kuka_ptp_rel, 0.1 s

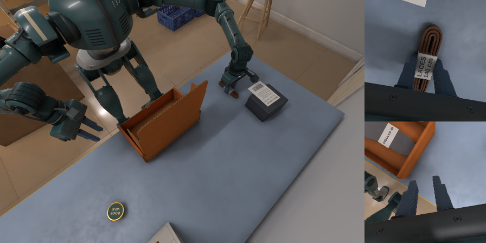R joints 76 73 -60 118 94 -81 -1, 439 -269 939, 31 30 -90, 71 -70 1, 26. L joints 83 45 -89 75 86 -86 26, 548 306 792, -1 1 -100, -6 -100 -1, 27. Torso joints 281. Base. Camera 815 -220 1476, -37 31 -88, 66 75 -1

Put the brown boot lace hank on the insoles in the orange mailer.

L: PTP_REL {A1 0.64, A2 0.26, A3 0.33, A4 0.71, A5 0.20, A6 -0.89, A7 0.15}
L: GRIP(24.4)
